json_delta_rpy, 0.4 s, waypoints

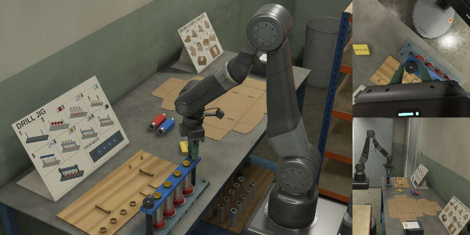R 422 -33 160, 0 0 -100, -66 75 0, 40. Base. Camera -183 1198 1147, 41 -75 -53, -88 -48 0

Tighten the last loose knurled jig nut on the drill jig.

{"arm": {"position": {"x": -0.1, "y": -0.3, "z": 0.1}, "rotation": {"roll": 0.1, "pitch": 0.1, "yaw": 55.3}}, "base": {"forward": 0.2, "left": -0.3, "turn_left": 0.0}}
